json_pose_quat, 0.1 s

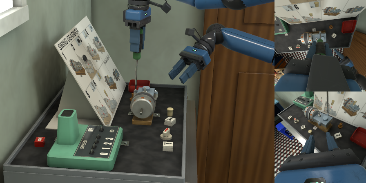R 557 -149 99, 53 65 -55, 78 -63 0, 42. L 684 -66 217, 2 -1 -100, -21 -98 0, 30. Base. Camera 428 1333 596, 17 -92 -35, -98 -18 2
{"right": {"position": [0.557, -0.149, 0.099], "rotation": [0.205, -0.792, -0.380, -0.430], "gripper": 0.042}, "left": {"position": [0.684, -0.066, 0.217], "rotation": [0.002, 0.994, -0.107, 0.011], "gripper": 0.030}, "base": [0.000, 0.000, 0.000]}

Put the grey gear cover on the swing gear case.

{"right": {"position": [0.556, -0.149, 0.099]}, "left": {"position": [0.684, -0.066, 0.218], "rotation": [0.006, 0.989, 0.145, 0.011], "gripper": 0.000}}
